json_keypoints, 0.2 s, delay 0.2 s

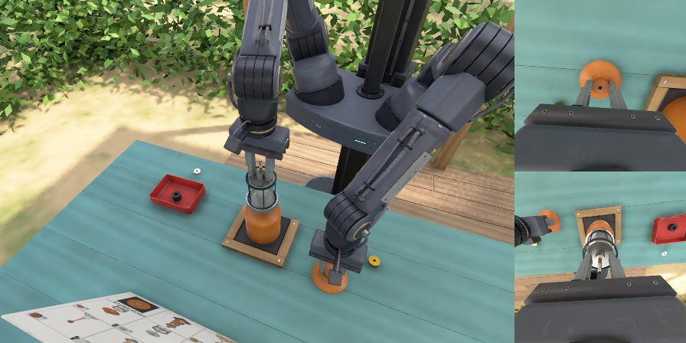R 532 -45 239, 0 0 -100, 21 -98 0, 30. L 544 161 30, 0 0 -100, 21 -98 0, 31. Base. Camera 894 230 710, -55 -43 -72, -59 81 -4
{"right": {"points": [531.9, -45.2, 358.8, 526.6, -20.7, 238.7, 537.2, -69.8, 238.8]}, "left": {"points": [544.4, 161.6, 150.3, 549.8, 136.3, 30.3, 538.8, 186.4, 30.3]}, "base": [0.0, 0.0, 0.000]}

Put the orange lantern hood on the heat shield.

{"right": {"points": [532.1, -45.0, 379.4, 526.8, -20.5, 259.4, 537.4, -69.7, 259.4]}, "left": {"points": [544.0, 162.0, 172.0, 548.8, 139.6, 52.1, 539.0, 183.9, 52.0]}}
